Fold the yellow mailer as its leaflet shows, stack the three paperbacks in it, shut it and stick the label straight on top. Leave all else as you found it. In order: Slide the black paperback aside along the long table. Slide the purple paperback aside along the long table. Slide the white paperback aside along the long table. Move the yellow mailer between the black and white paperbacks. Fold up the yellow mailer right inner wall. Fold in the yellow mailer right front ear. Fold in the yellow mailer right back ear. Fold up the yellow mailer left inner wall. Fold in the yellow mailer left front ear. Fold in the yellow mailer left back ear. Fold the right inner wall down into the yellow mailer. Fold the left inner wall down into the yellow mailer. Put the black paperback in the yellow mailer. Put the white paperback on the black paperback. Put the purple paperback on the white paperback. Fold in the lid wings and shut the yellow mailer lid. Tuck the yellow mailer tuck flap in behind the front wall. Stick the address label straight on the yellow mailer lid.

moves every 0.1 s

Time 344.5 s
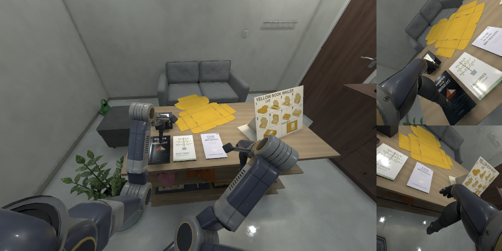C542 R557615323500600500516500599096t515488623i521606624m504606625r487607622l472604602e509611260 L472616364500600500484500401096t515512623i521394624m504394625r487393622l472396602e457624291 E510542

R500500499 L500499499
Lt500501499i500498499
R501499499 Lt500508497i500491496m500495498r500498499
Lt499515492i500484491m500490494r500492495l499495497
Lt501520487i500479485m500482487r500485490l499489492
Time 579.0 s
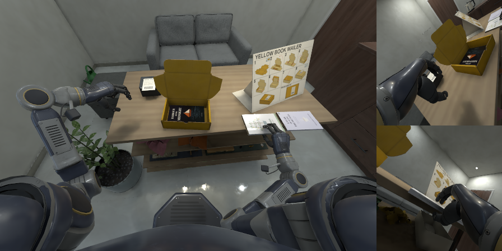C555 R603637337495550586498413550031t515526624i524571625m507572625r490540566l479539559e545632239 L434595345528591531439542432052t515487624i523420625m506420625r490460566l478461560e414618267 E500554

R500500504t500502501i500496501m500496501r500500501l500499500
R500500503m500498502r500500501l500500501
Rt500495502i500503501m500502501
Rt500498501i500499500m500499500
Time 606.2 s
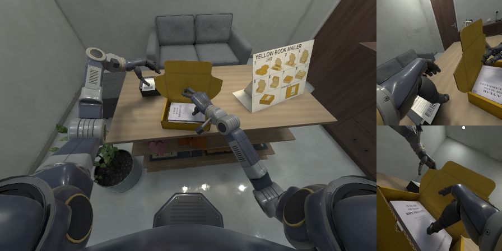C555 R504612362457570558459428556096t515488623i523602626m507606626r490540566l478539559e577628260 L459597393553585500441537428067t515495624i521414625m504412625r488411621l473413609e421589303 E500554

L524503507496500500500t500496500i500505500m500505500r500505500l500505500
L521502502497499501500t500496500i500505500m500505500r499505500l500503500
L519501497497499501500t500496500m500504500r499505500
L516500493498500500500t500496500r500504500
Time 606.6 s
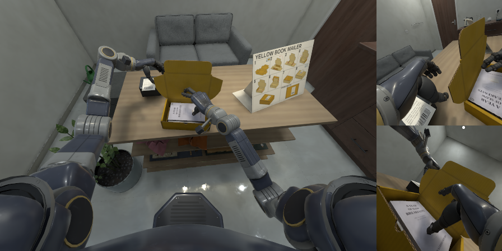C555 R504612362457570558459428556096t515488623i523602626m507606626r490540566l478539559e577628259 L468598394553585496441533426057t515490624i521419625m504419625r487418621l472417609e426587306 E500554

L513499492t500498500i500501500m500501500
L507499494t501490500i500506500m500502500
Lt500498500i500501500m500501500
Li500499500
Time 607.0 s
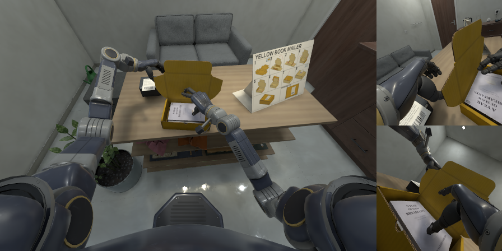C555 R504612362457570558459428556096t515488623i523602626m507606626r490540566l478539559e577628260 L470598392553585496441533426049t515485625i521422625m504420625r488419621l472417609e426590305 E500554

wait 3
R500499499
hold
R500499499
hold
hold
R500504505501499499500
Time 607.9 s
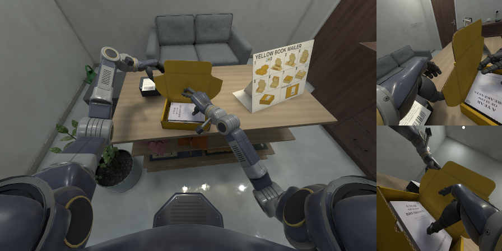C555 R504612362457569558459428556096t515488623i523602626m507606626r490540566l478539559e577628260 L470598392553585496441533426052t515487624i521420625m504420625r488419621l472417609e426590305 E500554

R501508510501498499500 L500499497499500500500
R501510508 L498499494496499500500
R501508504 L497500491493499501500
R500509501 L497501488490500501500e494494501
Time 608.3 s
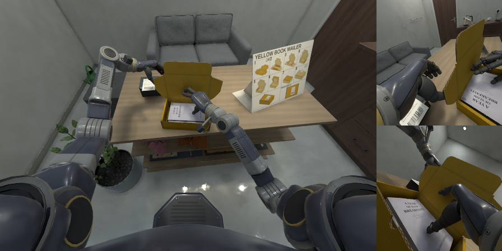C555 R504614365457569557458428555096t515490624i523602626m507606626r490540566l478539559e580626263 L469598390552585490441527423052t515486624i521420625m504420625r488419621l472417609e425590305 E500554

R499511501 L497502487489500501500
R499511502t500497499 L499502484493500500500
L503500481t501501500
Rt499494498m499501500 L507501480499500500500
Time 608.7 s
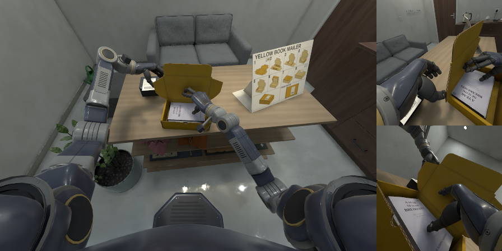C555 R505615365457570557457429555096t516492624i523602626m508605625r490540566l478539559e580626263 L470599382552584483442520421048t512483624i521420625m504420625r488419621l472417609e423592303 E500554

Rt499493498m498501500 L510500482t504504500
Rt499492498m498502500 L514500486t505506500
Rt499492497 L516500489t506506500
Rt499491497m498502500 L517500492t506505501
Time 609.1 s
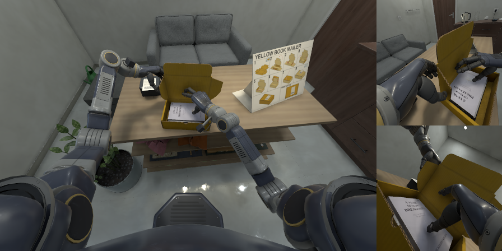C555 R505615366457570557457429556096t516491624i523602626m507606626r490540566l478539559e580626264 L475599377552584482442520421053t513488624i521420625m504420625r488419621l472417609e423597300 E500554

Rt499490497 L516500495t506503501
Rt499490496m498502499 L511500498
Rt499489495 L504500500t505502500i500497500m500497500r500498500l500497500
L498500502
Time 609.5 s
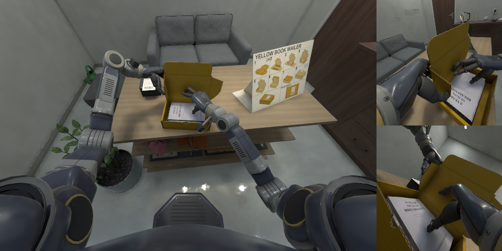C555 R505615366457570557457429556096t516492624i523602626m506606625r490540566l478539559e580626264 L478599376552584482441520421057t516491624i521419625m504419625r488419621l472416609e424598299 E500554

Rt498487495m499502500 L493499504t503501500r500498500
L488499507t501500500
R499507498t498494498i501502499m500499500 L484499510t500499500
R501496483499498498500m501496500 L479500514502500500500t500498500
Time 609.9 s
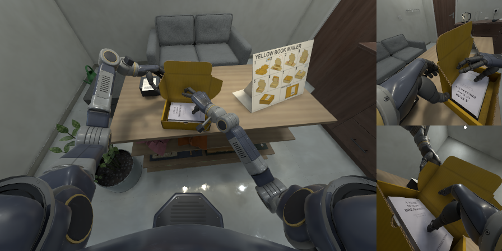C555 R505615364457571556457429556096t514493624i523600626m505607625r490540566l478539559e580626263 L472598380552583482441520422060t518492624i521417625m504417625r488417621l472414609e423596300 E500554

R505483468495496496500t499499499i500499499m501495500 L474498517505500500500t499497500
R517475462489493491500t501503500i500500499m501494500 L467494514511500500500t498498500
R530477465484489486500t501511504m500496501r500500499 L461490508517500499500t498503500i500495500m500495500r500495500l500496500
R544480477484490490500t501505501i500504498m500496500r500500501 L461490496519500499500t498504500e483509484
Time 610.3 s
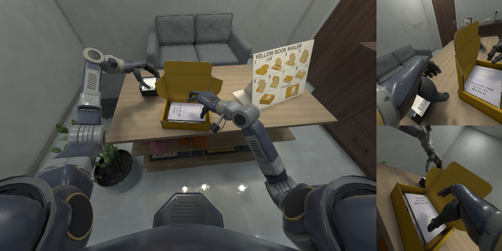C555 R515606349463585537440448561088t515496625i523596627m506600625r490540566l478539559e587623265 L456596385553585498442535427063t516492624i521414625m504414625r488414622l472411609e420593300 E500554

R555481491486494497500t500503500i501499498m500495500r500500501 L466492483518500499500
R561482502491497504500i501497498m500495500 L477495469514500499500t499506500i500494500m500494500r500494500l500495498
R562482510494500508500t500504499i500495498m500495500 L488497458509500500500t500504500i500496500m500496500r500496500l500497499
R562483514495502510500t500502499m500495500 L495499454506500500500t500509500i500492500m500491500r500492500l500493497
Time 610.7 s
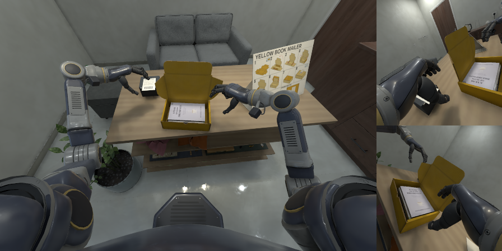C555 R541599351456586525442452566079t515499625i524592625m506594625r490540567l478539559e599615265 L447594371553583515442549435074t515498624i521408625m504408625r488408622l472408608e414605287 E500554

R558484518496502510500t500504500i500495500m500495500e517485503 L500500455506500499500t500504500i500497500m500496500r500496500l500496498
R543489534495501508500t500505500i500495500m500495500e516476520 L513503460507499499500t500509499i500494500m500491500r500491500l500492496
R525494550493501505500t500509500i500494500m500495500e510469538 L527506466509497499500t500504500m500496500r500496500l500495498
R507498559491501502500t500505500i500495500m500495500e502465549 L536509474510497499500t500510498i500490498m500490499r500492500l499490495
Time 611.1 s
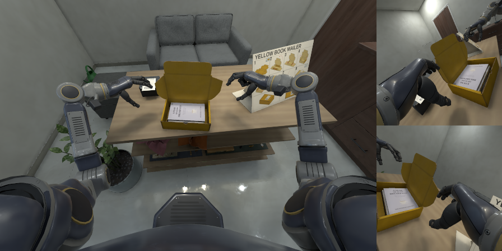C555 R556595369447583518449452571065t515506624i523585625m506587625r490540567l478539559e605605274 L455596356553580529445558440092t515507624i521401625m504400625r487400622l473402605e420619273 E500554

R493502560490501500500t500504500i500494500m500495500e492463553 L539509480510497499500t500503500i500496500m500497500r500497500l499495498
R474505550488501500500t500504500m500495500e483467549 L541508481510496498500t500508497i500491497m500491498r500490497l500493496
R458508535486501500500t500504500m500496500e477473542 L542509481510496498500t500502499i500499500m500500501r500498500l500499499
R455507516488501500500t500504500 L542509484510496499500t500508496i500493496m500492497r500492497l500493495
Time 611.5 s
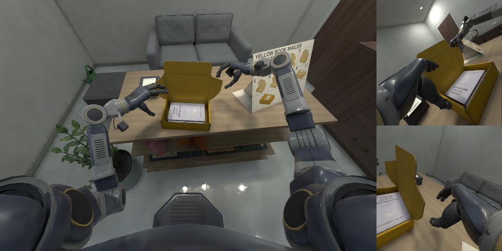C555 R544597387447585501449467579056t515511624i523581625m506582625r490540567l478539559e599591294 L473599348552573544450568447096t515513622i521393624m504393625r487392621l472395602e434629258 E500554

R462505502492501500500t500507500i500496500m500496500r500500499l501500499 L542508489509497499500t500506497i500495497m500495497
R478503497t501514499i500492500m500493499r500500497l501500497 L543508497507498499500t500510495i500488492m500487492r500487492l500488491
R492501498499500499500t499500500i500501500m501500500r500500499l500500501 L542508506t501506497i500492496m500497498r500497498l500497498
Rt499496500r500500501 L540508512501500500500t500507496i500490493m500492495r500492494l499493494
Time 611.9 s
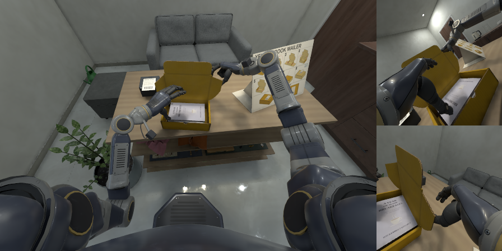C555 R536598387447585496449472581042t516520624i524576625m506577625r490540565l479539558e595589298 L490602349552569551452572451096t515523618i521383619m504383619r487382615l472385594e443632251 E500554

Rl500500502 L535508515i500497497m500497498r500498498l500498498
Rm500501500 L527509517t497508493i500490491m500489491r500493494l499494494
Rt500499500 L518510517t500510490i500490491m500490491r500490492l498492491
L509510515t501508492r500492493
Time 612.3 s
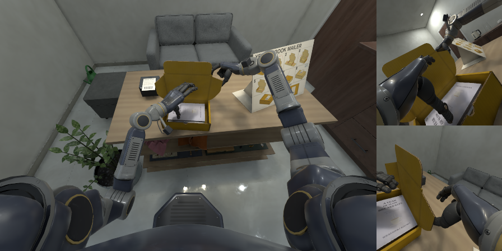C555 R536598387447585496449472581052t515514624i524580625m507580625r490540566l479539560e595589298 L503607357552569551451572451096t514534608i521372609m504371609r487372607l470378588e442631256 E500554

L502509513r500495496
L499505507t500501499
hold
L499500499
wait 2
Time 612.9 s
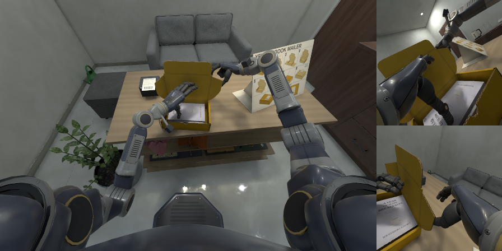C555 R536598387447585496449472581052t515514624i524580625m507580625r490540566l479539560e595589298 L503609360552569551452573451096t515536606i521370607m504370608r487369605l470376585e441630259 E500554

hold
R499499499
R498499499 L499500499
hold
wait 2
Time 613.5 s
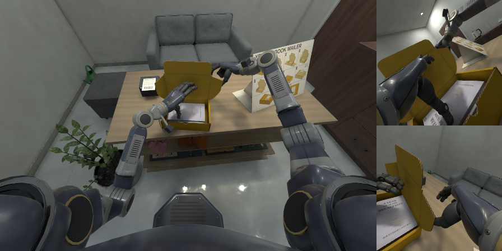C555 R536598387447585496449472581052t515514624i524580625m507580625r490540566l479539560e595589298 L503610360552569551452573451096t515536606i521370607m504370608r487369605l470376585e441630258 E500554

L501504508501500500500
R500499499 L502509516
R502500500500500501500 L501509512
R503501499499501501500 L500508504
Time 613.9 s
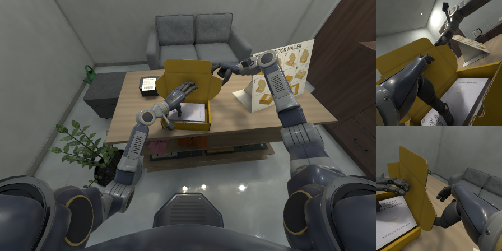C555 R536598387446584496449472581051t515514624i524580625m507580625r490540566l479539560e595589298 L504613365552568552451573452096t515536606i521370607m504370608r488368604l470376585e440630261 E500554

R502502494494501501500 L500507501r499501500
R501502488491500500500t501499500 L500507501
R498501484493500500500 L500507501
R495500481
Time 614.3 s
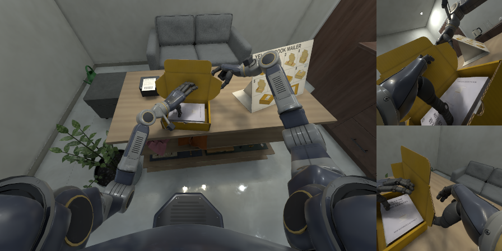C555 R536599382446583489450479584049t514516624i524580625m507580625r490540566l479539560e596590298 L504614365551569552451573452096t515536606i521370607m504370608r489368603l470376585e440630262 E500554

R490500481t502497500e507508490 L500507501500500499500r498502502
R486500483t503495500
R483500486t503494500 Lt501501500r497503503
R482501490t504494501 Lt501502500
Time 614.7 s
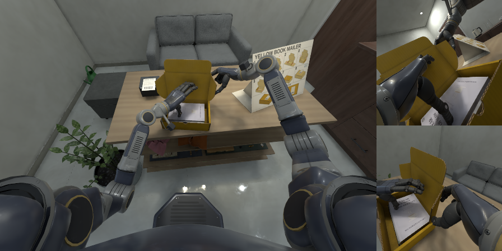C555 R532599376446584489450479584051t513514624i524580625m507580625r490540566l479539560e598593294 L503614366551569552451573452096t515535606i521370607m504370608r489368604l470376585e440630262 E500554

R482500494t505496501
R482500496 Lr497503502
R487500497i501498500 Lr496503502
Rt502504500m500498500
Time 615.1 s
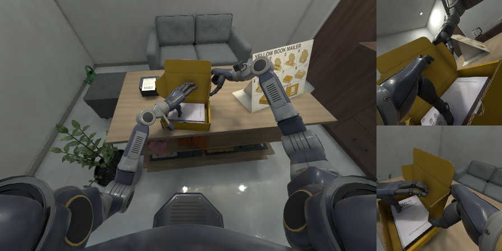C555 R527599375446583489451480585056t515510625i523583625m507580625r490540566l479539560e596594295 L503613365551569552451573452096t515536607i521370607m504370608r489369604l470376585e440630262 E500554

Rt501511499i501495500m500495499r500500498l500500498 Lt500502499
Rt501518498i500492500m499493499r500500497 L500507501
Ri500491500m499494499r500500497l501500497 Lr496502502
Rt502506500i501494500m500499500r500500497 Lt501502498r495502502
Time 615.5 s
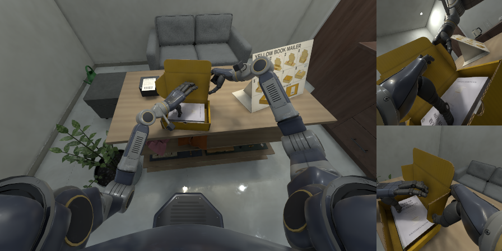C555 R527599375446583489451480585041t514522624i522582625m506573624r490540563l479539557e596594295 L503613365551569552451573452096t515536607i521370607m504370608r488369604l470376585e440630262 E500554

Rt501498500i501496500m500502500r500500497l501501498 Lt502502498
Rt501496501i501497500m500504501r500500497l500500498 Lt501502498
Rt501496501i501498500m500504501r500500497l500500498 Lt499502498
R498500498t501499500i501499500m500501500r500500499l500500499 Lt498502497
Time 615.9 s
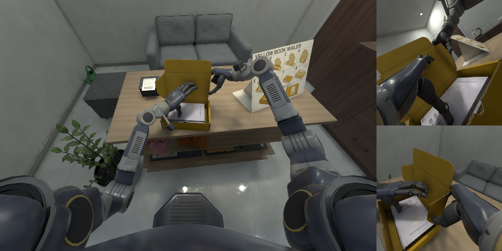C555 R527599375446583489451480585048t513517625i522582625m506577625r490540560l479540554e596594295 L503614365551568552451573452096t515536606i521370607m504370608r488369604l470376585e440630262 E500554

R503500500t501503499i500499500m500497499r500500502l500500501 Lt497502497r495502502
R512496508t501502499i500501500m500499499r500500502 Lt499502497
R524489520t500499500i500502500m500502500 Lt500503497
R524477529502500500500t500497500i500504500m500504500
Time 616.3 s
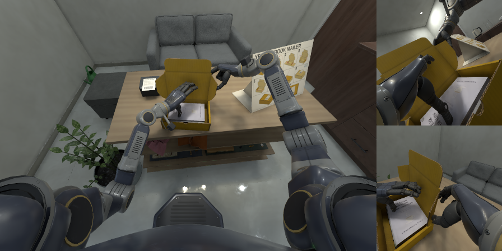C555 R534596381446583489450479584048t514518624i523584625m506577624r490540561l478540556e596591297 L504614366551569552451572451096t514535606i521370607m504370608r484370606l470376585e440630262 E500554

R514462532505500500500t500494500i500503500m500505500r500500501l501500501e494464523
R498452527505500499500t501495501i500499500m500505501r500500502l500500502e490460523 Lt500504496r500501500
R482449519504500499500t501496501i501496500r500500503e485462522 Lr501500500e497500498
R466457510t501501501i501496500m500499501r500500504l500499503e482471518 Lt501505496
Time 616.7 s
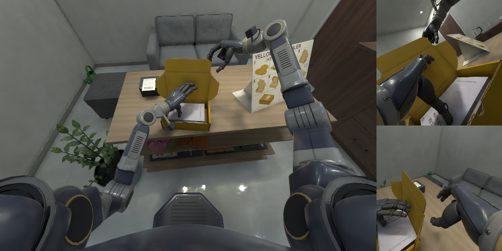C555 R533578391446584493450475583056t514512625i523584625m506582625r490540564l478540557e592575306 L503614366551569551451572451096t514536606i521370607m504370608r485371606l470376585e439629262 E500554

R455471502t501502500i501495500e481484513 Lr501499499
R453485497t501500500i500499500m501500500e482493510 Lr501499499
R457494495t502508499i500496500m500496499r500501499l500500499e485499506 Lt501506495r501498499
R469499490t502518497i499491499m500491498r500500497l501500498e494502502 Lr500498499
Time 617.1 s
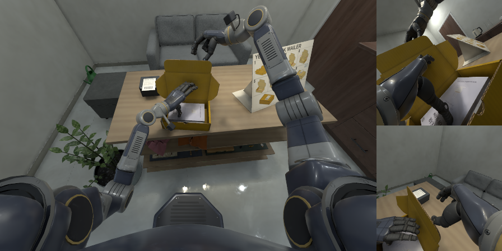C555 R513569390447584494450474582045t514519624i524579625m506578625r490540565l479539559e584570311 L504614365551569552451573451096t515536606i521370607m504370608r488371606l470376585e440629262 E500554

R485500484t503523495i499488498m499488497l501500497
R497501480499502498500t501491501i500501500m500502501r500500501l500500501 Lr498497498
R499504480497505495500t501480503 Lt501507494
R498507482495508491500t501473503i501508501m500508502 Lt501507494r496496498
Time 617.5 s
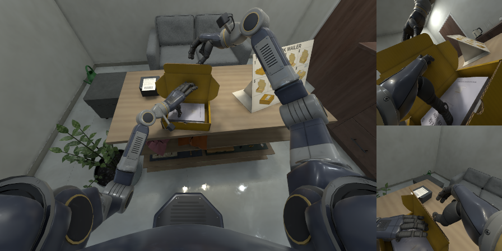C555 R510570383451587494453479586039t514523624i523577625m506577625r490540566l479539559e588571310 L504614365551568552452573452096t514536606i521370607m504370608r491372605l470376585e440630262 E500554

R499511484492510487500t501478500m500504500 Lr495495498
R499516487491511485500t502477500i500504500m500504500 Lr495494497
R500519491492511485500t502476500 Lt502508493r494493497
R501520494493511486500t501477500e495483504 Lr493492496
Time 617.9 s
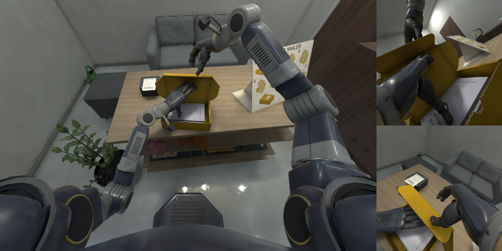C555 R511575379466594491464496593052t516514624i524581625m506581625r490540566l479539559e588564311 L504613365552567553452574453096t514536606i521370607m504370608r491373606l470376585e440630261 E500554

R501521497494510487500t500481499 Lt502508493r493491496
R501518499496509488500t498499500i500498500m500498500 Lt502508493r492492495
R502515500497509489500t498508501i501500500m501500500
R502513500498508491500t499511501i500495500m500495499r500500499l500500499
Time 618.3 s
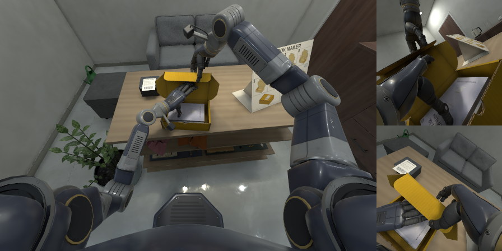C555 R512583378484598488480509598060t516506625i524581625m507581625r490540566l479539559e584559312 L504614366551569552451572452096t515537605i521370607m504370608r485365602l470376585e439629262 E500554

R501511502499506493500t500523499i499488499m500488498r500500497l501501498 Lt502507494r497499499
R501509502499503495500t501526497i499485498m499486497l501501497 Lr499501500
R501507501t502537491i498481496m499484495r500500497 Lr501503502
R501506500r500500497l500500498 Lr503503502
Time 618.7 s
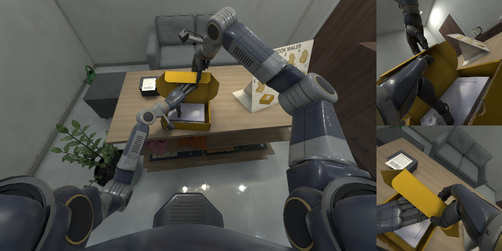C555 R512585378488599487484511598043t516514625i523574625m506571623r491540562l479540556e582558313 L503614366551569551451572451096t516537605i521370607m504370608r484367603l470376585e439629263 E500554

R501507499t502538489i498478495m500484496l500500498 Lr503503502
R501507499t503538488i498477495m500483496r500500497l500500498 L500500492t500498503i500501501m500499500r503507506l501502503
R501508499l500501498 L499490480t500494505i500505503m500501500
R502508498i498481495m499486496r499501497l500501498 L490481472t501487509i499509505m501503501r501506505l501503504
